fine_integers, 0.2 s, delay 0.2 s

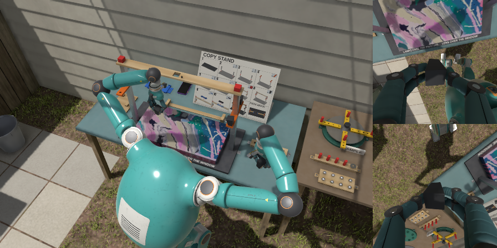R 360 -312 1088, 9 -4 -99, 36 93 0, 25, tips 0 -22 145, 12 20 146, -12 21 146. L 306 297 1117, -2 0 -100, 1 -100 0, 26, tips 0 22 145, 12 -21 146, -12 -21 146. Base. Camera -488 -616 2346, 49 44 -75, 63 -77 -4
36007,-31207,108756,5571,29910,-268,2517,0,-2164,14485,1152,2042,14617,-1151,2084,14579,30593,29685,111692,-31404,-233,262,2550,0,2197,14480,1151,-2060,14646,-1152,-2066,14640,0,0,0

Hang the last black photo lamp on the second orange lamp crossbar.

36057,-31296,108725,5572,29915,-249,1016,0,271,13468,1152,-195,13665,-1151,-174,13610,30645,29595,111712,-31391,-233,273,1089,0,-328,13454,1151,216,13750,-1151,118,13745,-1097,3372,213
